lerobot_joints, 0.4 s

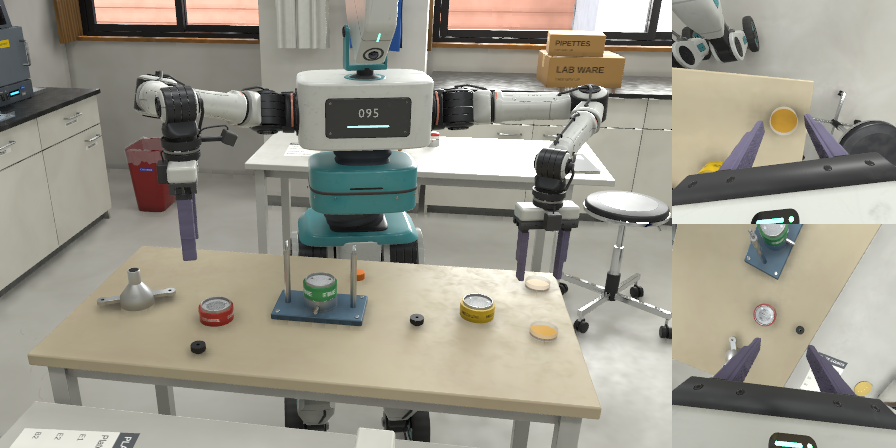R joints 114 51 -107 73 -76 97 -74, 529 -380 202, 0 0 -100, 100 9 0, 85. L joints 110 75 -122 117 89 -77 41, 381 363 34, 0 0 -100, 0 100 0, 75. Torso joints 315. Base. Camera 1654 -201 693, -92 8 -38, 8 100 0
{"right_j1.pos": 114.2, "right_j2.pos": 50.6, "right_j3.pos": -106.6, "right_j4.pos": 73.0, "right_j5.pos": -76.2, "right_j6.pos": 96.9, "right_j7.pos": -74.0, "right_grip.pos": 67, "left_j1.pos": 110.2, "left_j2.pos": 74.7, "left_j3.pos": -122.0, "left_j4.pos": 116.5, "left_j5.pos": 88.9, "left_j6.pos": -76.6, "left_j7.pos": 40.5, "left_grip.pos": 58, "t1.pos": 314.6, "forward.pos": 0.0, "left.pos": 0.0, "turn_left.pos": 0.0}

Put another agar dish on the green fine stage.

{"right_j1.pos": 114.2, "right_j2.pos": 50.6, "right_j3.pos": -106.6, "right_j4.pos": 73.0, "right_j5.pos": -76.2, "right_j6.pos": 96.9, "right_j7.pos": -73.9, "right_grip.pos": 67, "left_j1.pos": 108.1, "left_j2.pos": 74.2, "left_j3.pos": -122.6, "left_j4.pos": 116.0, "left_j5.pos": 87.4, "left_j6.pos": -74.4, "left_j7.pos": 40.8, "left_grip.pos": 58, "t1.pos": 314.7, "forward.pos": 0.0, "left.pos": 0.0, "turn_left.pos": 0.0}
